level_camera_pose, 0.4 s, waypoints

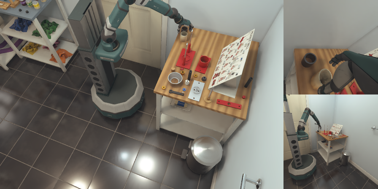R 274 1268 1336, 0 100 0, 98 0 19, 78, tips 15 0 124, 24 93 126, 7 93 125. Base. Camera 2125, -5 86 51, 100 6 0
R568817584500600500598500519078t500500500i500500500m500500500 B500500500

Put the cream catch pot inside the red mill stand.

R568822582500600500598500519078
